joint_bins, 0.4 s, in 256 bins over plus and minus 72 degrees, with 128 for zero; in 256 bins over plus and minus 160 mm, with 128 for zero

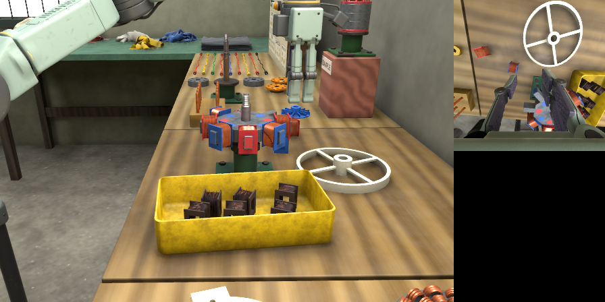R joints -65 112 84 79 69 100 -32, 746 212 147, 0 -1 -100, 26 -97 1, 46. Torso joints 561. Base. Camera 708 -534 328, -12 92 -38, 99 12 -1

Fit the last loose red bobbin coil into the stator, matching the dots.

127 122 136 110 135 125 135 98 128 128 128 128
